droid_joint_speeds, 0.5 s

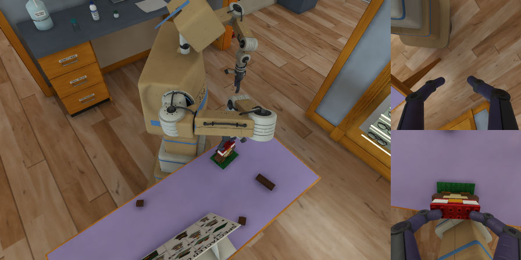R joints 98 4 -116 123 -65 -8 -27, 247 -110 834, 0 0 -100, -60 -80 0, 48, tips 0 -33 130, 0 32 131. L joints 85 59 -108 123 -72 -16 70, 280 344 806, 0 0 -100, -13 99 0, 43, tips 0 31 146, 0 -29 147. Torso joints 494. Base. Camera 162 -796 1861, -7 59 -80, 99 14 2

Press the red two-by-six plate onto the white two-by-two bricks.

[-0.11, -0.01, -0.07, -0.10, 0.03, -0.09, -0.09, 0.61, 0.000, 0.000, 0.002, 0.000, -0.001, 0.002, 0.00, -0.01, 0.00, -0.01, 0.00, 0.01, 0.00, 0.65, 0.000, 0.000, 0.000, 0.000, 0.000, 0.000, -0.001, 0.000, 0.000, 0.000]
